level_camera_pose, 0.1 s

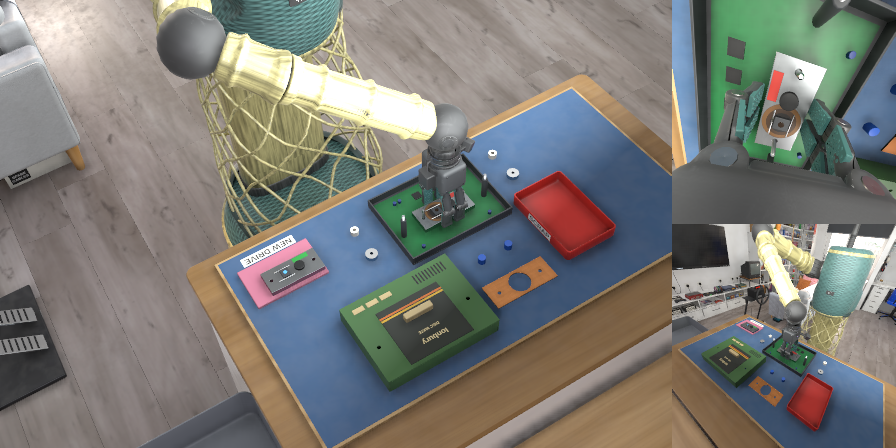R 93 1383 1110, 0 100 1, 49 1 -87, 60. Camera 1429, -7 79 61, 100 9 0
R523846527500600501549501413060

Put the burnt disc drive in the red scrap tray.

R523846527500600501549501413045
